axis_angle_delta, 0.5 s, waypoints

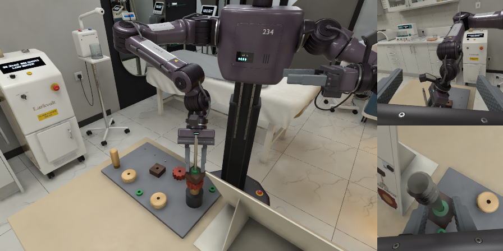R 525 -130 969, 54 11 -83, 21 -98 0, 35. L 449 84 1259, -4 -100 -7, -98 6 -21, 110. Base. Camera 1015 -24 1448, -81 -21 -54, -26 97 1

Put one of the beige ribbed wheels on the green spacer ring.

right position: -3.1 -1.3 0.4; rotation: 0.38 -0.36 -0.85 0.3; gripper: 6.9
left position: 0.0 0.0 0.0; rotation: 0.72 -0.70 0.00 0.1
base: 0.0 0.0 0.0
